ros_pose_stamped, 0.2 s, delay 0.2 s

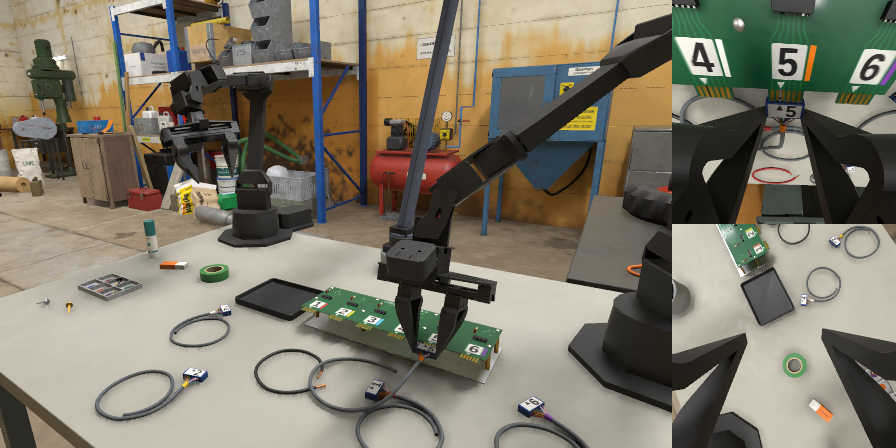R 307 -238 233, 6 50 -86, 97 -22 -5, 66. L 298 247 47, 27 6 -96, -18 98 1, 29. Camera 727 508 357, -69 -67 -27, -70 72 -3
right_pose: {position: {x: 0.3068, y: -0.2380, z: 0.2327}, orientation: {x: -0.758, y: -0.598, z: -0.186, w: 0.182}}
right_gripper: {position: 0.0660}
left_pose: {position: {x: 0.2977, y: 0.2469, z: 0.0475}, orientation: {x: -0.087, y: 0.986, z: 0.018, w: 0.140}}
left_gripper: {position: 0.0294}

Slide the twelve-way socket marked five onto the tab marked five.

right_pose: {position: {x: 0.3069, y: -0.2380, z: 0.2328}, orientation: {x: -0.758, y: -0.599, z: -0.187, w: 0.182}}
left_pose: {position: {x: 0.2937, y: 0.2461, z: 0.0473}, orientation: {x: -0.085, y: 0.986, z: 0.018, w: 0.140}}
left_gripper: {position: 0.0194}
